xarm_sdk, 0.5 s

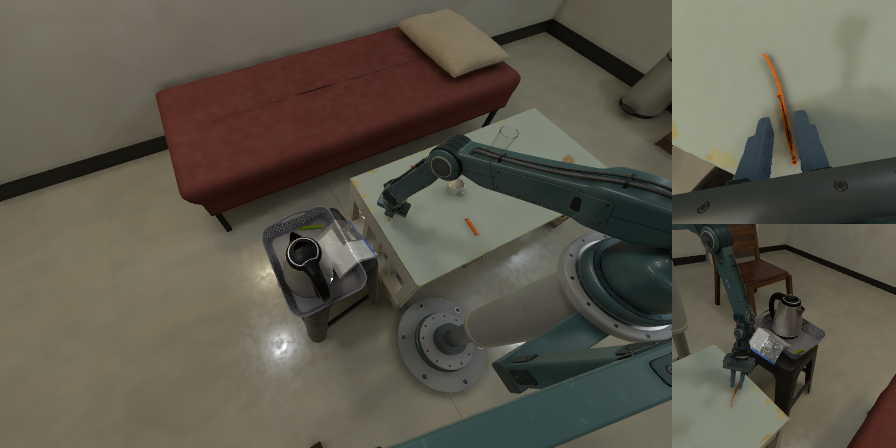R 494 25 31, 24 -34 -91, -82 -57 0, 22. Camera 79 472 947, 43 -21 -88, -43 -90 0
arm.set_servo_cartesian([494.4, 25.4, 31.3, 179.9, -24.3, -54.9])
arm.set_gripper_position(172)

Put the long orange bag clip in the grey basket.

arm.set_servo_cartesian([495.5, 21.9, 15.3, 180.1, -24.4, -54.9])
arm.set_gripper_position(2)
